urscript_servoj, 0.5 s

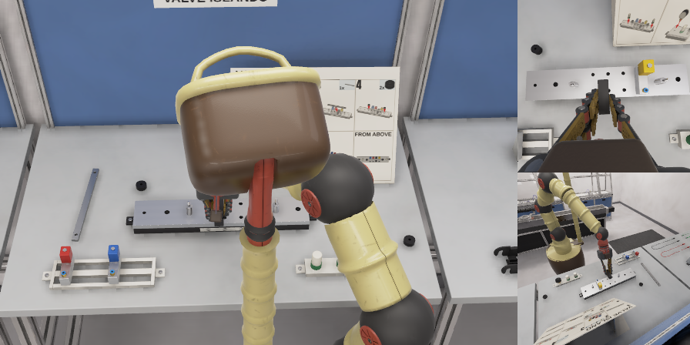R joints -29 -14 50 92 -18 36 46, 531 227 88, 34 -1 -94, -6 -100 -1, 21. Torso joints 127. Base. Camera -616 262 1386, 69 -8 -72, -10 -99 1
servoj([-0.5134, -0.2437, 0.8717, 1.6014, -0.3061, 0.6311, 0.7946])
rq_move(214)
set_torso([0.127])
set_base([0.000, 0.000, 0.0000])

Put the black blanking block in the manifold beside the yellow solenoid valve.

servoj([-0.3858, -0.2173, 0.8630, 1.5967, -0.2761, 0.5917, 0.6521])
rq_move(228)
set_base([0.000, 0.000, -0.0001])
